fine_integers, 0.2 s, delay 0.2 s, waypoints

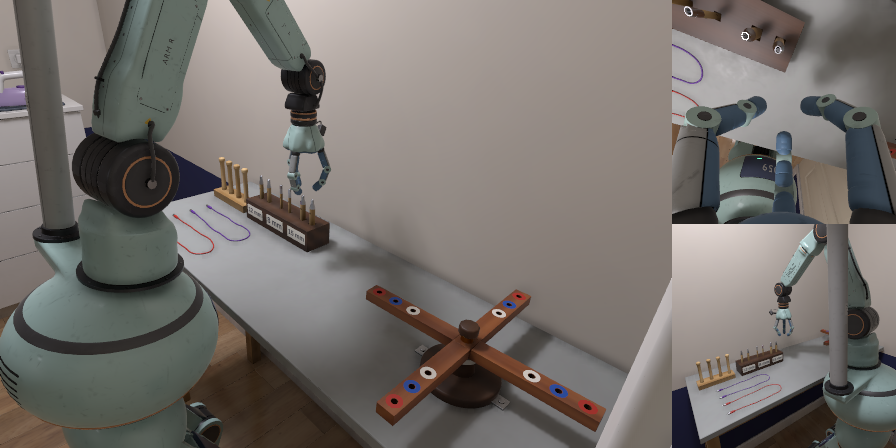R 394 49 192, 0 -1 -100, -17 -98 1, 40, tips 0 -28 146, 24 13 146, -24 14 146. Base. Camera -256 -682 575, 65 62 -44, 70 -71 3
39403,4936,19191,31195,-2749,-1,3979,0,-2825,14645,2396,1350,14609,-2414,1404,14620,0,0,0

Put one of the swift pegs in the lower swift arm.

40804,14137,19413,31357,1878,-17,4022,0,-2876,14645,2429,1359,14619,-2356,1384,14629,-3,25,0
